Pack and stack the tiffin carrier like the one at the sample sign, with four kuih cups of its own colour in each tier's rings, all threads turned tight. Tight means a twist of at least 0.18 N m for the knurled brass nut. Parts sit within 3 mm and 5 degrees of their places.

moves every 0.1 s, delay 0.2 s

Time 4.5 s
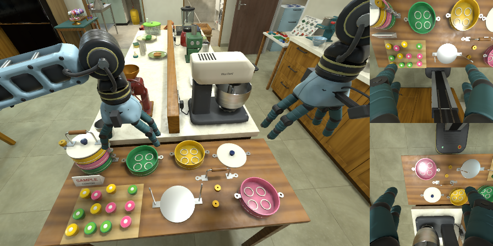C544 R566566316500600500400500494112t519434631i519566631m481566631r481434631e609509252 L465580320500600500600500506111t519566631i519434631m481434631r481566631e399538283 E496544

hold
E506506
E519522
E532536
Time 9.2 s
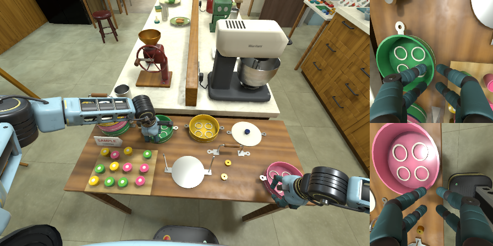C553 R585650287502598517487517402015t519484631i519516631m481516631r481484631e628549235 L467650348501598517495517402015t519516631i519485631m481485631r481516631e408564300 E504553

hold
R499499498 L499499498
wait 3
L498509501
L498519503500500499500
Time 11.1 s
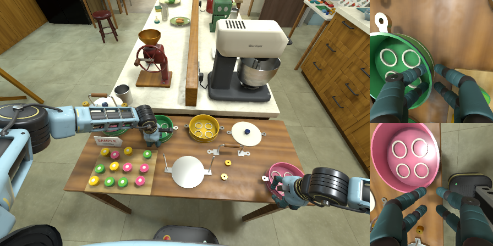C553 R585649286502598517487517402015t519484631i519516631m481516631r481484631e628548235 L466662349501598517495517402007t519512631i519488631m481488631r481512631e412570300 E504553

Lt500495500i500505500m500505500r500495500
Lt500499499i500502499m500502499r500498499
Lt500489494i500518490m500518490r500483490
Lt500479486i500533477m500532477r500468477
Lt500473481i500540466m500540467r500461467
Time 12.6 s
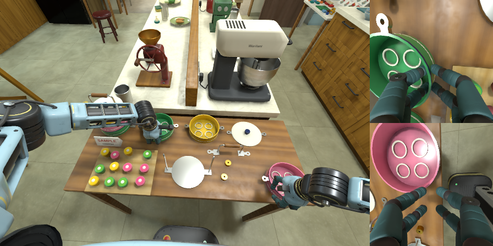C553 R585649286502598517487517402015t519484631i519516631m481516631r481484631e628548235 L467656349501599517495517402000t519505629i519493630m481494630r481506630e410566300 E504553

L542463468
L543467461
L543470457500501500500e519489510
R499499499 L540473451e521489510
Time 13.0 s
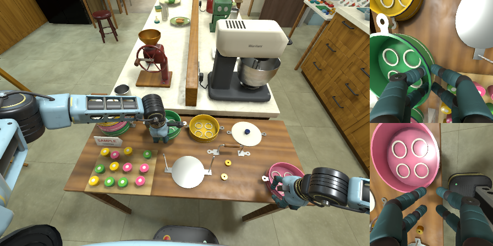C553 R585650286502598517487517402015t519484631i519516631m481516631r481484631e628548235 L479642341501598517495517402000t519505629i519493630m481494630r481506630e412562302 E504553

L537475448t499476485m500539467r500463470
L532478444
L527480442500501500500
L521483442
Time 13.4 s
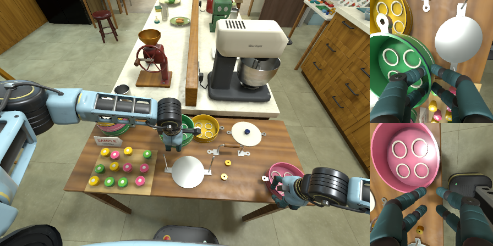C553 R585650286502598517487517402015t519484631i519516631m481516631r481484631e627548235 L492633327501598517494517402000t519505629i519493630m481494630r481506630e419558305 E504553

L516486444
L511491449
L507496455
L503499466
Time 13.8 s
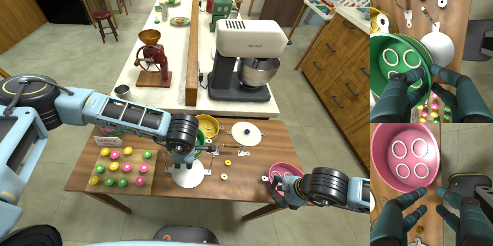C553 R584650286502598517487517402015t519484631i519516631m481516631r481484631e627549235 L500628310501598517493518402000t518505629i519493630m481494630r481506630e425557307 E504553

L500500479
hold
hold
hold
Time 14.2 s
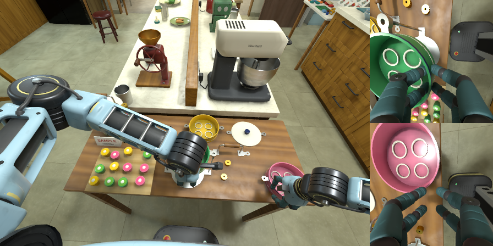C553 R584650286502598517487517402015t519484631i519516631m481516631r481484631e627549235 L502626296501598517493517402000t518505629i519493630m481494630r481506630e429558308 E504553

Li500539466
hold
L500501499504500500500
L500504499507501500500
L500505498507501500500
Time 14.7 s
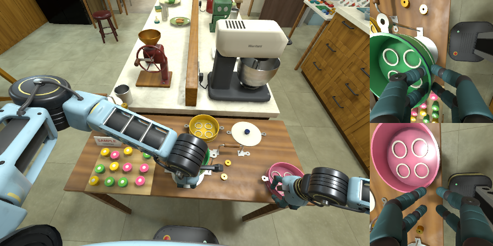C553 R584650286502598517487517402015t519484631i519516631m481516631r481484631e627549235 L502626295501599517493517402000t518505629i519493630m481494630r481506630e430558308 E504553

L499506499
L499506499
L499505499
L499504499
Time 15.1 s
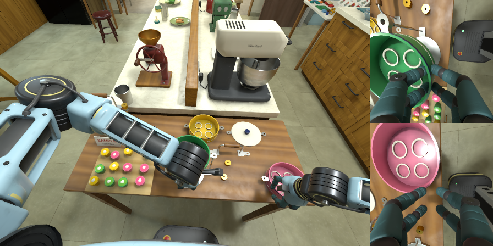C553 R584650286502598517487517402015t519484631i519516631m481516631r481484631e627549235 L503628295501597523492523403000t518505629i519493630m481494630r481506630e431559308 E504553

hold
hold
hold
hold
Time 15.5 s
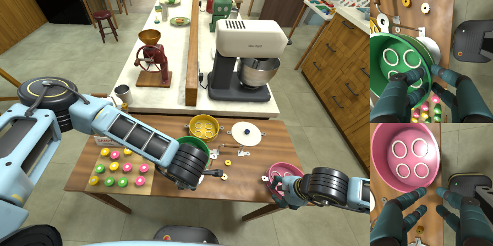C553 R584650286502598517487517402015t519484631i519516631m481516631r481484631e627549235 L503630295501597523492523403000t518505629i519493630m481494630r481506630e432560308 E504553

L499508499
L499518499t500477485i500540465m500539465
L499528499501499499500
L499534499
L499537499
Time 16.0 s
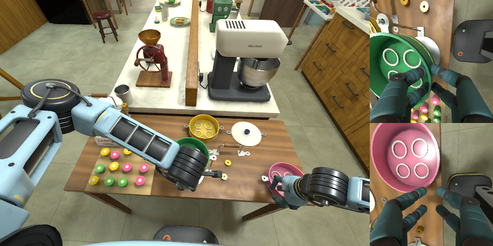C553 R584650286502598517487517402015t519484631i519516631m481516631r481484631e627549235 L503633295501597523493523403000t519505629i519493630m481494630r481506630e432561308 E504553

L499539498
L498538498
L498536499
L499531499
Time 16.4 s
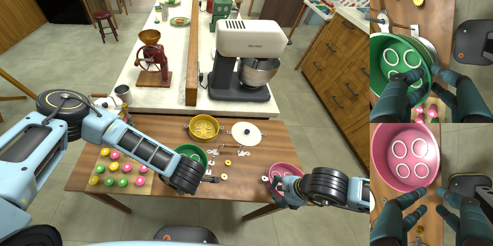C553 R584650286502598517487517402015t519484631i519516631m481516631r481484631e627549235 L503646295502597524494524403000t519505629i519493630m481494630r481506630e434567307 E504553

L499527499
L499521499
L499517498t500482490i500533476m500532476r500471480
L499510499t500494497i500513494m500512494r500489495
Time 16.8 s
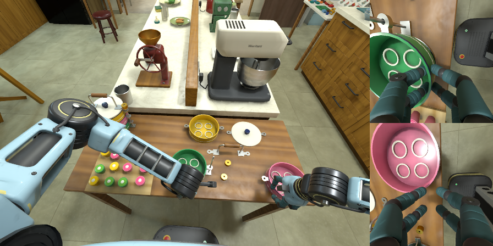C553 R584650286502598517487517402015t519484631i519516631m481516631r481484631e627549235 L503656295502597524494524403000t519505629i519493630m481494630r481506630e435572306 E504553

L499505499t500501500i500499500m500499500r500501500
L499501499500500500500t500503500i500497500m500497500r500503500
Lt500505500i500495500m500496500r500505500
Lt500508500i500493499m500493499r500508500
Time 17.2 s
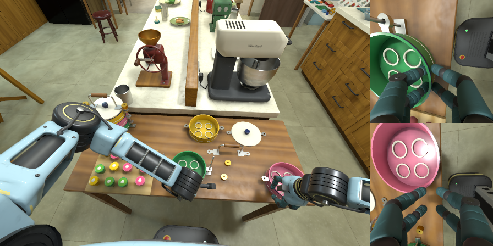C553 R584650286502598517487517402015t519484631i519516631m481516631r481484631e627549235 L503660295502597524494524403000t519507630i519491631m481491631r481507630e436575305 E504553

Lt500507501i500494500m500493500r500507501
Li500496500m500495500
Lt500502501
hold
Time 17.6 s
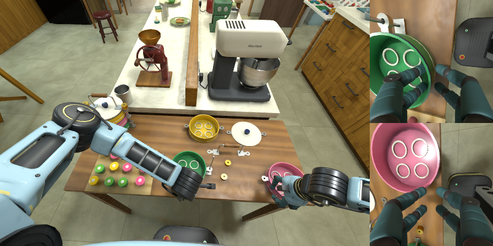C553 R584650286502598517487517402015t519484631i519516631m481516631r481484631e627549235 L503660295502597524493524403013t519515630i519485631m481485631r481514630e436575305 E504553

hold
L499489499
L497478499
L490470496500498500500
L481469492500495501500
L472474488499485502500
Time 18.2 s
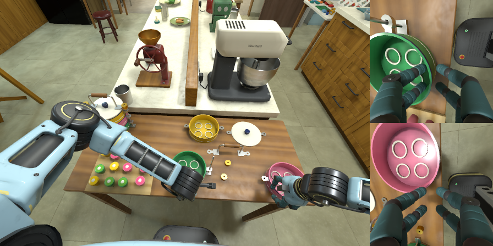C553 R584650286502598517487517402015t519484631i519516631m481516631r481484631e627549235 L502657295502597524493524403015t519516631i519484631m481483631r481515631e435573305 E504553

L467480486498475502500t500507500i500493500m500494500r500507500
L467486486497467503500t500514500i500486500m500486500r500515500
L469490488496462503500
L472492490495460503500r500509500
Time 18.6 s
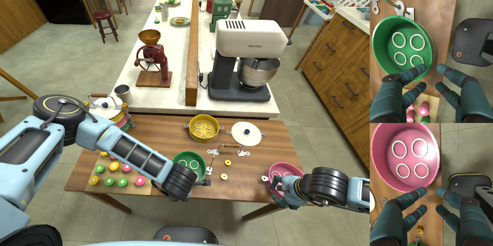C553 R584650286502598517487517402015t519484631i519516631m481516631r481484631e627549235 L496649293499597523502523403016t519516631i519484631m481483631r481516631e429570306 E504553

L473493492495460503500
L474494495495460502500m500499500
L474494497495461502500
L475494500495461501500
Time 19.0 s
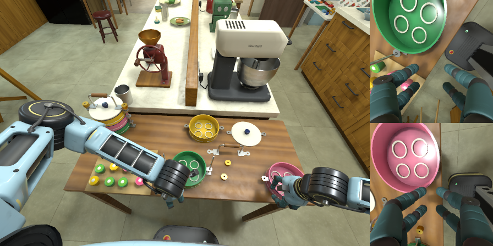C553 R585650286502598517487517402015t519484631i519516631m481516631r481484631e627549235 L486646289488598515542519411042t519529631i519471631m481470631r481529631e422572304 E504553

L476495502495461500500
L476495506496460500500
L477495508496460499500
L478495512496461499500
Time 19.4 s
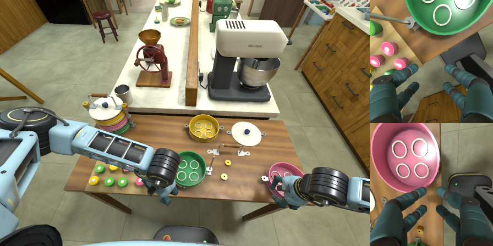C553 R585650286502598517487517402015t519484631i519516631m481516631r481484631e627549235 L477644289482598501580515442043t519530631i519470631m481470631r481530631e413572300 E504553

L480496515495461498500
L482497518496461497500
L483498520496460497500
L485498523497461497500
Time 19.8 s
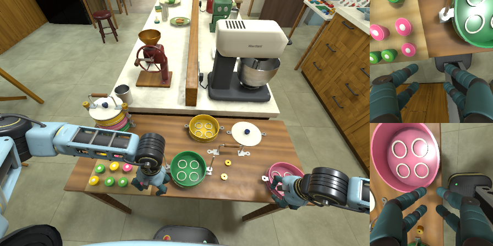C553 R585650286502598517487517402015t519484631i519516631m481516631r481484631e628549235 L471642292486598488598511482043t519530631i519470631m481470631r481530631e403572294 E504553

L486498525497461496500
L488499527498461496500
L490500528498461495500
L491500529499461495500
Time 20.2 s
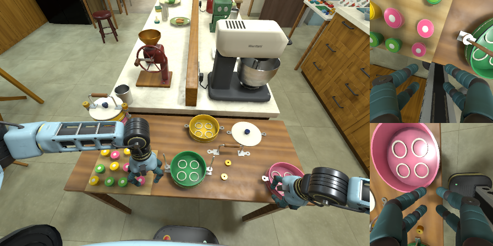C553 R585650286502598517487517402015t519484631i519516631m481516631r481484631e628549235 L466641299497598480596508526043t519530631i519470631m481470631r481530631e396570289 E504553

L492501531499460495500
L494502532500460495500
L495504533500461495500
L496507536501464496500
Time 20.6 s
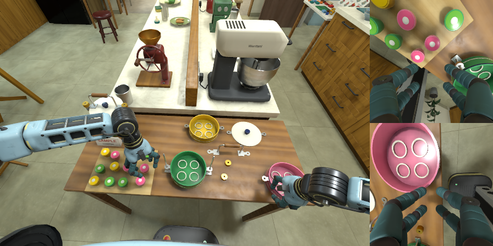C553 R585650286502598517487517402015t519484631i519516631m481516631r481484631e628549235 L463642309512597480575504566043t519530631i519470631m481470631r481530631e392570285 E504553

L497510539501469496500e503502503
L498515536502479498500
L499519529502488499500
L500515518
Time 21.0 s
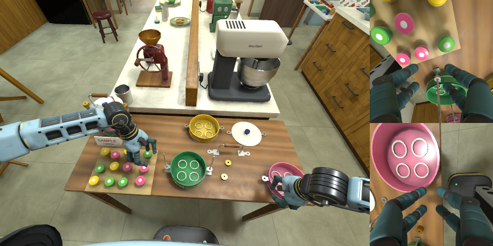C553 R585649286502598517487517402015t519484631i519516631m481516631r481484631e628549235 L463644321524596487542502591043t519530631i519470631m481470631r481530631e391570283 E504553

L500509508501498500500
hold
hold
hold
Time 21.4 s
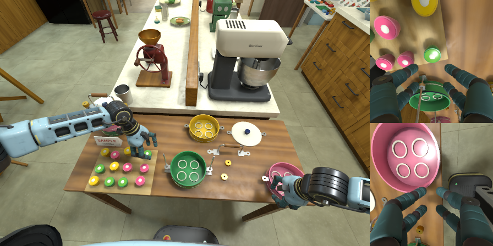C553 R585649286502598517487517402015t519484631i519516631m481516631r481484631e628548235 L463649329526596491532501595043t519530631i519470631m481470631r481530631e394572285 E504553

hold
L499508500
L499516500
L499521499
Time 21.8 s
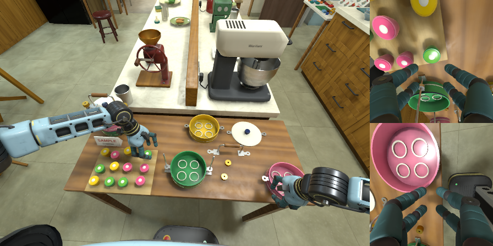C553 R585649286502598517487517402015t519484631i519516631m481516631r481484631e628548235 L463649329526596491532500595043t519530631i519470631m481470631r481530631e394572286 E504553

L500521498
L500518499
L499515499
L499510499
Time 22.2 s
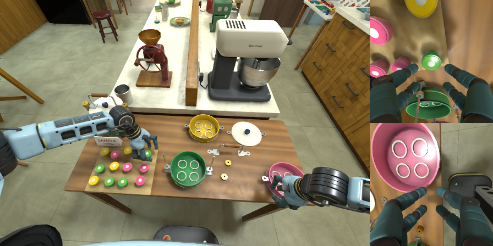C553 R585649286502598517487517402015t519484631i519516631m481516631r481484631e628548235 L462655329526596491532500595043t519530631i519470631m481470631r481530631e395574286 E504553

hold
hold
Lt500494500i500506500m500506500r500495500
Lt500490500i500510500m500510500
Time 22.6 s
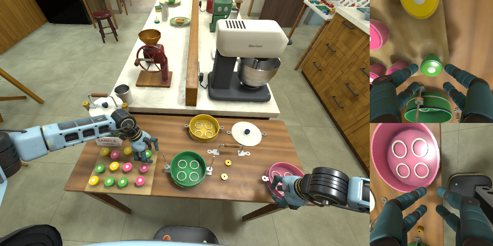C553 R585649286502598517487517402015t519484631i519516631m481516631r481484631e628548235 L462659329526596491532500595043t519530631i519470631m481470631r481530631e396576286 E504553

Lt500495500i500505500m500505500r500495500
Lt500501500i500499500m500505500r500495500
Lt500501500i500499500m500503500r500495500
Lt500498499i500504499m500502499r500498499
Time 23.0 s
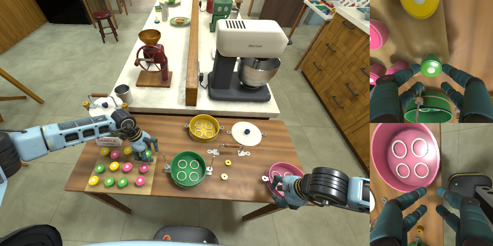C553 R585649286502598517487517402015t519484631i519516631m481516631r481484631e628548235 L462659329526596491532500595034t519525631i519474631m481477631r481525631e396576286 E504553

Lt500494499i500509498m500506498r500494498
Lt500493499i500510498m500506498r500494498
hold
Li500510498
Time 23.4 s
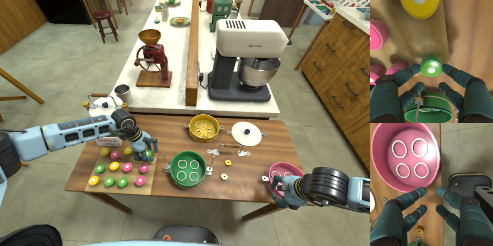C553 R585649286502598517487517402015t519484631i519516631m481516631r481484631e628548235 L462659329526596491532500595033t519524631i519475631m481481630r481520630e396576286 E504553

Lm500502500
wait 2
L502490501
L505481503
L514474508500497499500
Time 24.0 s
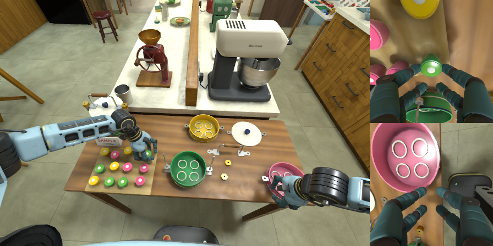C553 R585649286502598517487517402015t519484631i519516631m481516631r481484631e628548235 L462659329526596491532500595032t519524631i519475631m481485629r481516629e396576286 E504553

L524473514500494499500
L535472518500487500500
L542472520500480500500
L548471517500474500500
